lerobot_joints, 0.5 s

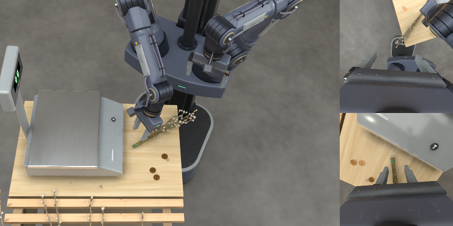R joints -32 49 1 89 -41 55 92, 499 5 67, 22 -16 -96, -54 -84 2, 44. L joints -35 3 -8 94 -17 92 28, 351 163 317, 0 0 -100, 0 -100 0, 110. Torso joints 536. Camera 1282 260 1423, -55 -11 -82, -37 92 12
{"right_j1.pos": -32.1, "right_j2.pos": 49.1, "right_j3.pos": 1.4, "right_j4.pos": 89.2, "right_j5.pos": -41.1, "right_j6.pos": 54.8, "right_j7.pos": 91.6, "right_grip.pos": 40, "left_j1.pos": -34.9, "left_j2.pos": 2.9, "left_j3.pos": -7.7, "left_j4.pos": 94.1, "left_j5.pos": -17.4, "left_j6.pos": 92.5, "left_j7.pos": 27.9, "left_grip.pos": 100, "t1.pos": 536.1}

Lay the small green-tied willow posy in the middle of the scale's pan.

{"right_j1.pos": -31.8, "right_j2.pos": 51.7, "right_j3.pos": 1.1, "right_j4.pos": 89.2, "right_j5.pos": -41.5, "right_j6.pos": 51.3, "right_j7.pos": 92.7, "right_grip.pos": 40, "left_j1.pos": -34.9, "left_j2.pos": 2.8, "left_j3.pos": -7.7, "left_j4.pos": 94.1, "left_j5.pos": -17.4, "left_j6.pos": 92.4, "left_j7.pos": 27.9, "left_grip.pos": 100, "t1.pos": 536.2}
